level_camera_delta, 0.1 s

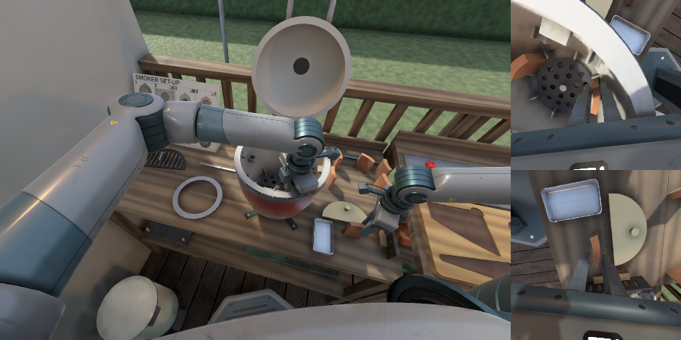R 358 644 258, 0 100 0, 52 0 86, 25. L 109 563 323, 0 100 0, 33 0 -94, 19. Base. Head -9 52. Camera 722, 0 79 61, 100 0 0

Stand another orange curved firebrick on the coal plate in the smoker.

R500500500499500500475 L501501500499500500509 B500500500 E501500
